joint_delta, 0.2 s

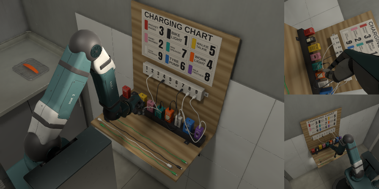R joints 89 35 138 -55 -31, 67 -495 1031, -30 -47 -83, 43 -84 32, 1, tips 16 35 124, 16 57 125, 7 44 63. Torso joints 784. Base. Camera -548 216 1989, 49 -56 -67, -76 -66 0

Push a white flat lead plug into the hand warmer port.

R500501499501500499t501510497i502490497m500500500 B565497435
